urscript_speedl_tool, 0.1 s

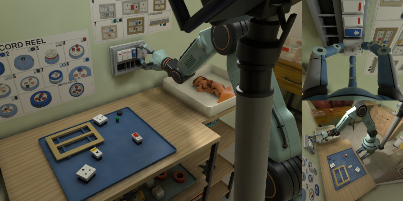R -24 423 1100, -61 0 79, 40 -86 31, 40, tips 0 -31 146, 28 16 146, -18 11 144. Base. Camera 663, 1 53 85, 100 -1 0

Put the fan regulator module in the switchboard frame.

speedl(in_tool([-0.002, 0.010, 0.023, 0.00, 0.00, 0.00]), a=5)
rq_move(209)
set_thumb([0.000, 0.000, 0.000])
set_index([0.000, 0.000, 0.000])
set_middle([0.000, 0.000, 0.000])
set_base([0.000, 0.000, 0.00])
